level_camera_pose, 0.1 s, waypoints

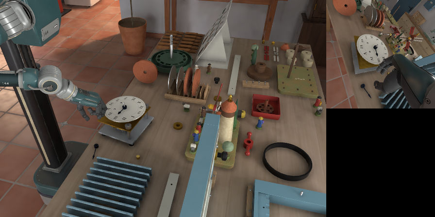R -272 669 811, 0 100 0, 93 0 37, 26, tips 15 26 124, 24 67 125, 7 67 125, -10 40 66, -21 39 60. Base. Camera 1622, -1 62 79, 100 2 0
R432667453500600500593500537026t500500500i500500500m500500500r500500500l500500500 B500500500

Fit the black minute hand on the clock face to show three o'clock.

R429690449500600500592500540026t500499500i500499500r500500499l500500499
